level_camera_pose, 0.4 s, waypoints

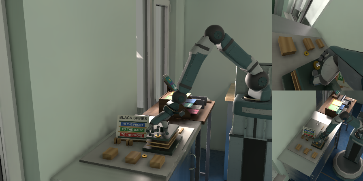R 104 573 1408, -1 100 0, -99 -1 -12, 23, tips 16 20 107, 16 74 107, 6 44 67. Base. Camera 667, 0 22 97, 100 2 0
R526643602499600500401499488023t500500500i500500500m500500500 B500500500

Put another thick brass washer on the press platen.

R526639602499600500401499488025t500499499m500500507
